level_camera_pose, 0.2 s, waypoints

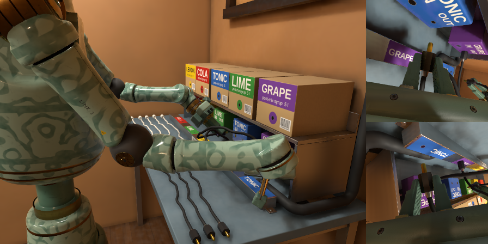R 224 331 622, 23 59 77, -96 2 27, 20. L 139 318 932, 69 64 -35, 29 -68 -68, 20. Base. Camera 1253, 0 28 96, 100 1 0
R556583406523559577404502527020 L535580483569564465529432432020 B500500500

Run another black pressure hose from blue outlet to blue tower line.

R559588414528555579406501533000 L542585479569561461523430432000
